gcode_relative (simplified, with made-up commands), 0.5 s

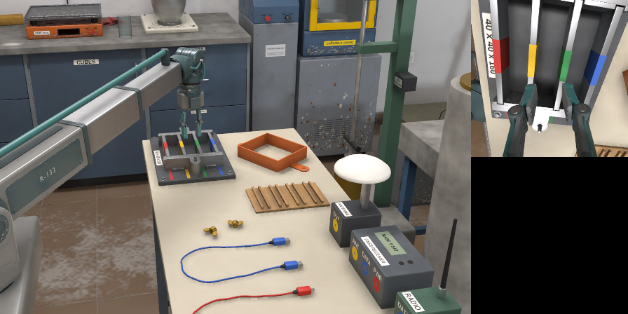R 560 689 104, 0 1 -100, 98 18 0, 32. Base. Camera 341 -971 804, 19 88 -43, 98 -21 0

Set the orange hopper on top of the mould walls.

G91 G1 X133.3 Y-39.5 Z-14.2 A-0.3 B0.1 C16.9 S31.7
